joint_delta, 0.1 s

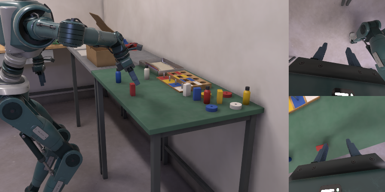R joints 105 80 -119 124 -118 64 64, 431 -363 878, 41 -9 -91, -21 -98 0, 58. L joints 87 116 -147 132 41 -44 17, 128 396 702, 8 -3 -100, -31 -95 1, 60. Torso joints 351. Base. Camera -138 -1636 1305, 41 85 -34, 90 -44 -1

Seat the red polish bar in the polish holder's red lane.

R495479503501497504522500 L500500500500501500500500 B500500500
